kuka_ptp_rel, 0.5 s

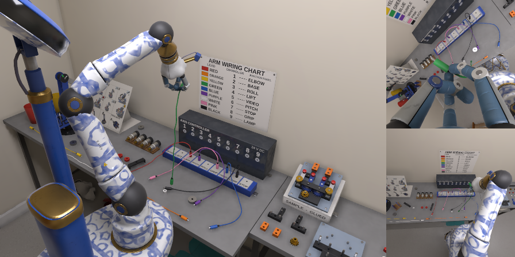R joints -107 32 -137 88 -141 -92 -43, 411 78 1370, 45 9 -89, -82 -35 -45, 14, tips 0 28 101, 8 0 143, -9 1 143. Torso joints 569. Base. Camera -380 -597 1841, 67 52 -53, 62 -79 1

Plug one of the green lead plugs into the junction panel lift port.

PTP_REL {A1 1.64, A2 2.92, A3 3.49, A4 15.10, A5 5.16, A6 4.24, A7 -16.55}
GRIP(0.0)
